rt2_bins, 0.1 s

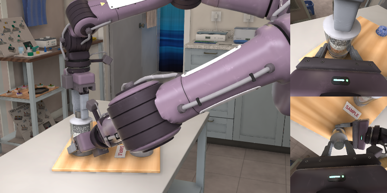R 645 -98 132, 0 0 -100, -78 63 0, 42. L 642 -95 27, 70 -49 -52, -58 -82 0, 69. Base. Camera 183 788 463, 28 -92 -28, -96 -29 0

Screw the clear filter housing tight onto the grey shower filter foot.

0 128 128 128 128 128 167 158 128 128 128 128 128 128 112 128 128 128
